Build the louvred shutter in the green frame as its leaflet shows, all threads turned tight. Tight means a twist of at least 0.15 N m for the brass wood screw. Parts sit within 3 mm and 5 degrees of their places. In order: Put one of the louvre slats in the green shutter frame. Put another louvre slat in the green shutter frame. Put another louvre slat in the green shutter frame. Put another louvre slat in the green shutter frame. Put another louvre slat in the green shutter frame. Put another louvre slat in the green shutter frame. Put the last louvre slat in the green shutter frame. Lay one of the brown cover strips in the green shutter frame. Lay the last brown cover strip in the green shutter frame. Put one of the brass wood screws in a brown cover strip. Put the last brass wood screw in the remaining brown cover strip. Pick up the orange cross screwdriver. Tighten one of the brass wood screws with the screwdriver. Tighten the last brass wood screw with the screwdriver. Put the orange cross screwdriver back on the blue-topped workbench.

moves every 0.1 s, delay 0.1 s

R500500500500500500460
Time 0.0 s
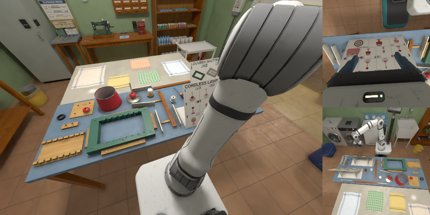C549 R589595361500600500405500469110e533521288

R493502499500500500460
R482505497500500500460
R465510494500500500460
R449515492500501500460
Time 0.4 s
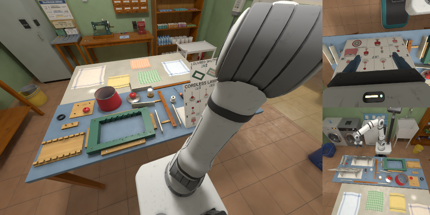C549 R582597360500600500405500469087e530520285

R437518490500501500460
R432519489500501500460
R430520489500500500460
R430521489500500501466
